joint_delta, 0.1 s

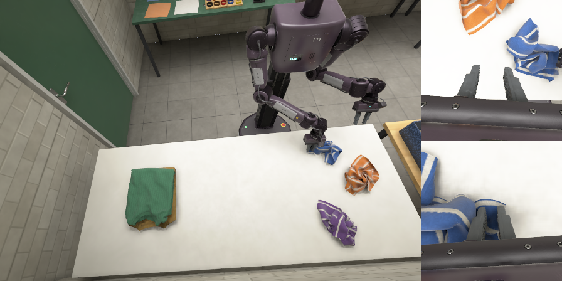R joints 23 -7 -62 64 -10 -73 72, 436 134 817, 28 1 -96, 0 -100 -1, 16. L joints -12 -11 20 133 71 -95 -93, 361 358 1000, 47 0 -88, 0 -100 0, 36. Torso joints 860. Base. Camera 944 -401 2014, -45 -7 -89, 1 100 -9

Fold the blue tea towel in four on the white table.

R501498502493499502498496 L500501500499500500501500 B500500500
